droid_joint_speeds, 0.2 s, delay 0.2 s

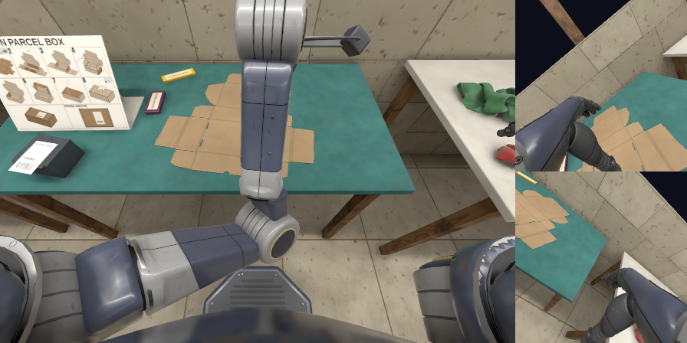R joints 98 72 -39 101 82 -105 -8, 326 -495 1061, 0 0 -100, 100 0 0, 96, tips 15 -12 123, 21 106 124, 4 106 125, -13 107 122, -28 104 102. L joints -58 64 23 97 -43 -96 1, 515 -59 1098, 30 -7 -95, -95 11 -31, 96, tips 15 12 123, 21 -106 124, 4 -106 125, -13 -107 122, -28 -104 102. Torso joints 520. Base. Head 0 58. Camera 101 -3 1367, 53 0 -85, 0 -100 0

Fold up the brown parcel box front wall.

[0.01, -0.01, 0.00, 0.00, 0.00, 0.00, -0.01, 0.00, 0.000, 0.000, 0.000, 0.000, 0.000, 0.000, 0.000, 0.000, 0.000, 0.000, 0.000, 0.000, 0.000, 0.000, 0.000, 0.79, -0.08, -0.70, -0.08, 0.81, 0.06, -0.07, 0.00, 0.000, 0.000, 0.000, 0.000, 0.000, 0.000, 0.000, 0.000, 0.000, 0.000, 0.000, 0.000, 0.000, 0.000, 0.000, 0.003, 0.000, 0.000, 0.00, 0.00, 0.00]
